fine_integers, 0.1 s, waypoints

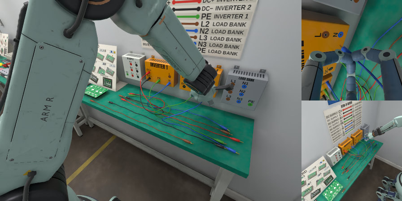R 573 -168 143, 72 4 -70, -69 17 -70, 1, tips 0 -5 131, 9 2 132, -10 4 133. Camera -2 -275 519, 66 47 -58, 55 -84 -6
57282,-16815,14321,-15850,18505,-6288,53,0,-472,13118,932,207,13242,-975,399,13345

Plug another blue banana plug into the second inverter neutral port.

59084,-18378,13043,-15361,18919,-6435,147,0,459,12377,-918,-444,11841,840,-493,11762
